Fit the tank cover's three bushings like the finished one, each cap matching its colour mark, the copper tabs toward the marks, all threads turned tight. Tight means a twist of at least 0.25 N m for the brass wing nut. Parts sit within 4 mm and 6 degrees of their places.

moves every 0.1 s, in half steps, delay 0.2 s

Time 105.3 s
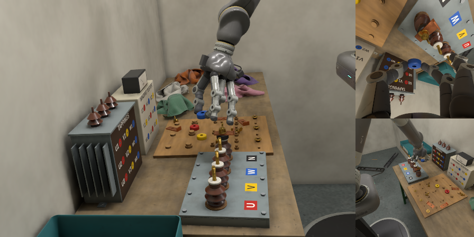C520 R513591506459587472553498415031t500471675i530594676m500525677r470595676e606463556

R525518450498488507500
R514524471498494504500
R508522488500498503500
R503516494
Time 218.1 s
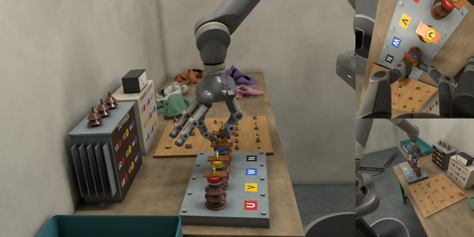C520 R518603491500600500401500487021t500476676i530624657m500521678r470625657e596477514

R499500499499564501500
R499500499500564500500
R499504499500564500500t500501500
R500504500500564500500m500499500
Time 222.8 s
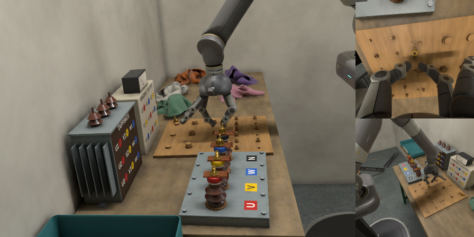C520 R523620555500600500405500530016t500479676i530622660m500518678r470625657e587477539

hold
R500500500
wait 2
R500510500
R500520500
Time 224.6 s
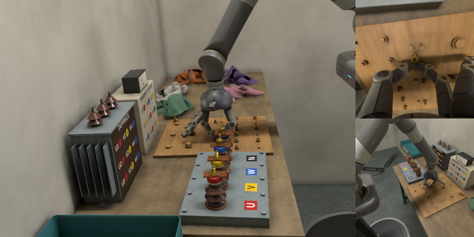C520 R523632555500600500405500530003t500485676i530621661m500512678r470625657e581484539

Rt500502499m500496498
Rt500506497i500501499m500489495r500496503
Rt500510495i500496503m500483491r500492507
Ri500493505
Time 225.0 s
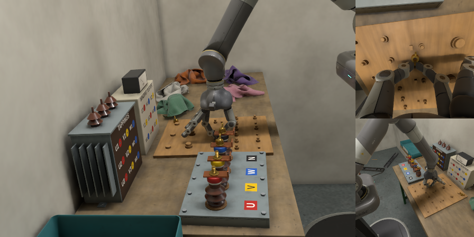C520 R523632555500600500405500530000t500487676i530620661m500510678r470624658e581484539

Rt500511495i500493505m500483492r500492506
Ri500496503r500492506
R500498500i500499500r500492506
R500488500i500501499r500492505
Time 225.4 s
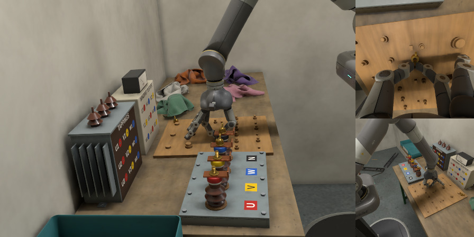C520 R523632555500600500405500530000t500488675i530608670m500510678r470614666e581484539

R500472497500498500500
R499448487500494500500
R497428473500488500500i500504497r500495503
R493416454500478500500i500504497r500494503
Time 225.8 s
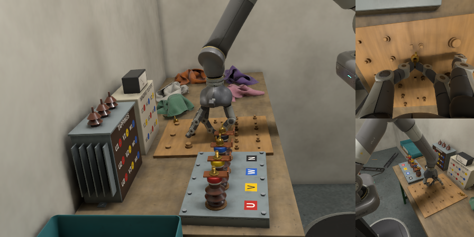C520 R523626554500600500404500528000t500488675i530604673m500510678r470606671e584480539

R491416440500472500500
R489420429499466499500
R488426422499464499500r500496502
R486430420500462500500
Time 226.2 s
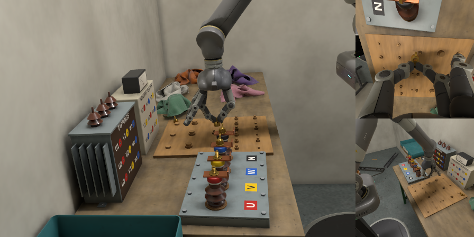C520 R521607541500600499400500507000t500488675i530602674m500510678r470600674e594471535

R488436416499460499500
R485448407499458499500
R484464403499454499500
R483480399499452501500
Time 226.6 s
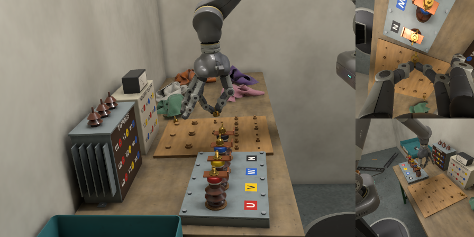C520 R519593522500600499403500476000t500488675i530602674m500510678r470597676e599468532

R483494396499452501500e487520468
R484500395497450500500e482526465
R483502393497450500500
R483500396497452503500
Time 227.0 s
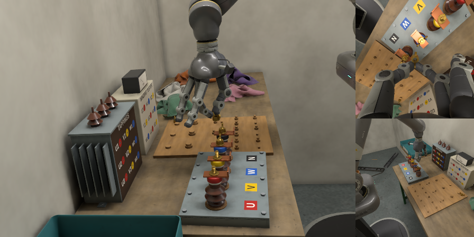C520 R515591499501600498419499442000t500488675i530602674m500510678r470597676e597472525

R484502403497456503500
R488510419499462501500
R490518439499470501500
R493522463499482501500
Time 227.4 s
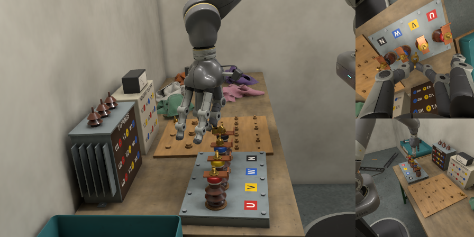C520 R512592478501600497444498417000t500488675i530602674m500510678r470597676e591479518

R497522481499492501500
R499518493
R501510499499500501500
R501504501
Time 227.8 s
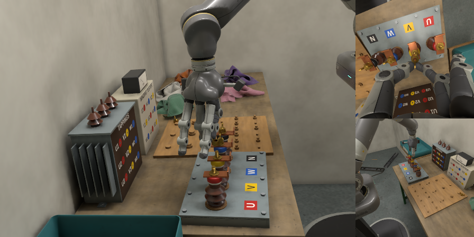C520 R511596472500600497451498413000t500488675i530602674m500510678r470597676e589483515

hold
hold
hold
R501502501497500500500
R501506501496500501500
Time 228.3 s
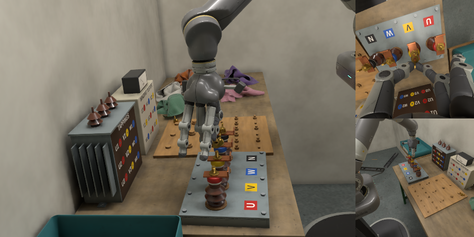C520 R511597472500600497451497413000t500488675i530602674m500510678r470597676e589483516

R500510503
R501516501
R501522499
R500524500
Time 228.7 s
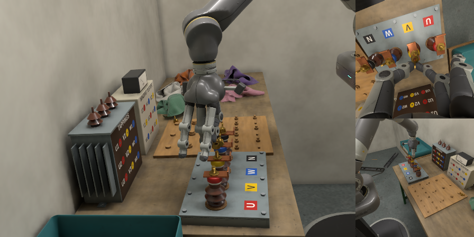C520 R511599472499600495451495413000t500488675i530602674m500510678r470597676e588483516

R500518500
R500510500
hold
hold
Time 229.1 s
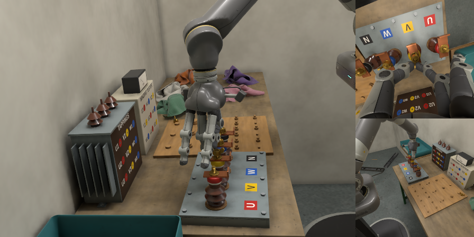C520 R511603472500600495451495413000t500488675i530602674m500510677r470597676e587485516

Rt500505498i500503498m500491497r500499500
R500500500t500499500i500501500m500499500r500501500
R500498500t500498500m500501500r500501500
R500496500t500499500
R500492500t500499500m500501500r500499500
